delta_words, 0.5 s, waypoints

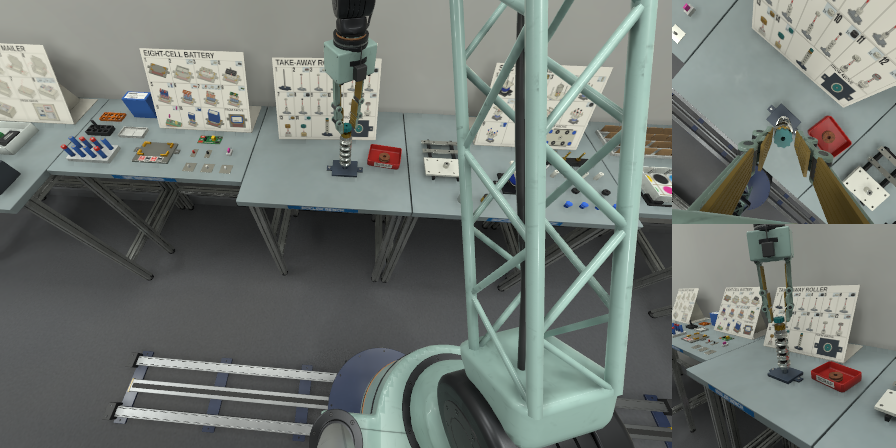R 36 568 757, -1 100 0, 86 0 52, 43. Camera 788, 0 85 53, 100 0 0

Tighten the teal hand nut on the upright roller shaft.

R right 0 ccw 47 tipleft 1 open 1
